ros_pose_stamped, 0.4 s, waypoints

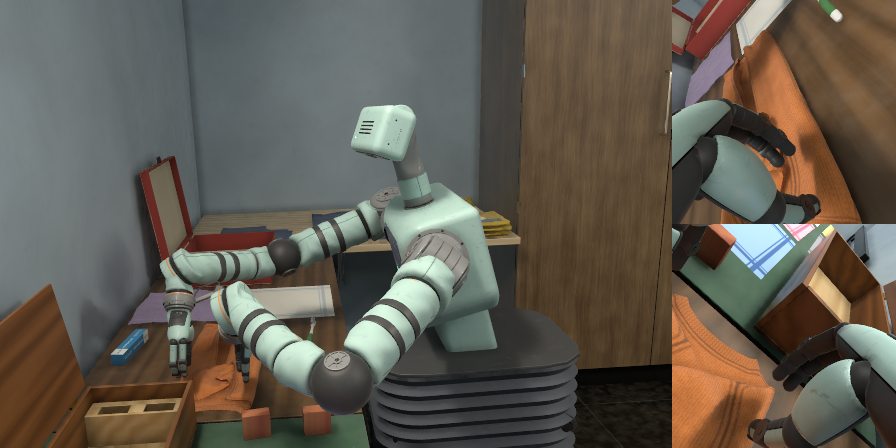R 593 118 71, -2 1 -100, 6 100 1, 36, tips 12 15 104, 18 63 105, 4 64 106. L 470 140 64, 0 0 -100, -15 99 0, 36, tips 13 -15 104, 18 -64 105, 3 -64 105. Base. Camera 331 1269 625, -5 -97 -23, -100 6 -3
right_pose: {position: {x: 0.5930, y: 0.1177, z: 0.0709}, orientation: {x: -0.032, y: -0.999, z: -0.003, w: 0.010}}
right_gripper: {position: 0.0362}
right_thumb: {thumb_x: 0.0122, thumb_y: 0.0149, thumb_z: 0.1042}
right_index: {index_x: 0.0175, index_y: 0.0633, index_z: 0.1050}
right_middle: {middle_x: 0.0036, middle_y: 0.0640, middle_z: 0.1055}
left_pose: {position: {x: 0.4703, y: 0.1399, z: 0.0635}, orientation: {x: -0.077, y: 0.997, z: 0.000, w: 0.001}}
left_gripper: {position: 0.0361}
left_thumb: {thumb_x: 0.0128, thumb_y: -0.0151, thumb_z: 0.1041}
left_index: {index_x: 0.0180, index_y: -0.0638, index_z: 0.1050}
left_middle: {middle_x: 0.0035, middle_y: -0.0639, middle_z: 0.1050}
base: {forward: 0.0000, left: 0.0000, turn_left: 0.000}

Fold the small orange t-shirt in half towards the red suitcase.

right_pose: {position: {x: 0.5947, y: 0.1405, z: 0.0391}, orientation: {x: -0.006, y: -1.000, z: -0.005, w: 0.006}}
right_gripper: {position: 0.0364}
right_thumb: {thumb_x: 0.0122, thumb_y: 0.0149, thumb_z: 0.1047}
right_index: {index_x: 0.0175, index_y: 0.0635, index_z: 0.1050}
right_middle: {middle_x: 0.0036, middle_y: 0.0637, middle_z: 0.1057}
left_pose: {position: {x: 0.4749, y: 0.1450, z: 0.0358}, orientation: {x: -0.014, y: 1.000, z: -0.002, w: 0.000}}
left_thumb: {thumb_x: 0.0130, thumb_y: -0.0152, thumb_z: 0.1039}
left_index: {index_x: 0.0180, index_y: -0.0639, index_z: 0.1049}
left_middle: {middle_x: 0.0034, middle_y: -0.0633, middle_z: 0.1050}
base: {forward: 0.0001, left: -0.0001, turn_left: 0.000}
